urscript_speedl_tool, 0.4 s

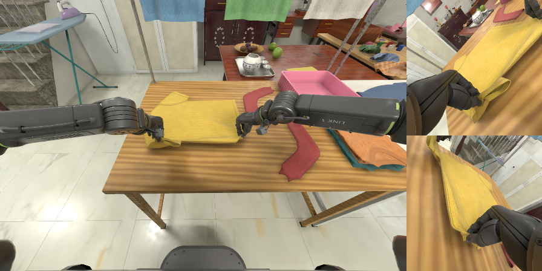R 150 429 393, 0 100 0, -67 0 75, 1, tips 12 31 105, 18 44 106, 5 44 106, -11 39 102, -23 40 92. L -153 393 341, 0 100 0, -17 0 -99, 0, tips 12 -33 105, 18 -44 106, 3 -43 106, -10 -39 103, -23 -40 92. Base. Head 0 48. Camera 1249, 0 75 67, 100 0 0

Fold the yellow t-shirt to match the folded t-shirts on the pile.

speedl(in_tool([-0.010, 0.016, -0.014, 0.07, 0.02, 0.32]), a=5) # right
rq_move(254) # right
set_thumb([0.000, 0.000, 0.000]) # right
set_index([0.000, 0.000, 0.000]) # right
set_middle([0.000, 0.000, 0.000]) # right
set_ring([0.000, 0.000, 0.000]) # right
set_little([0.000, 0.000, 0.000]) # right
speedl(in_tool([-0.010, -0.044, -0.046, -0.06, 0.00, -0.09]), a=5) # left
rq_move(255) # left
set_thumb([0.000, 0.000, 0.000]) # left
set_index([0.000, 0.000, 0.000]) # left
set_middle([0.000, 0.000, 0.000]) # left
set_ring([0.000, 0.000, 0.000]) # left
set_little([0.000, 0.000, 0.000]) # left
set_base([0.000, 0.000, 0.000])
set_head([0.00, 0.00])
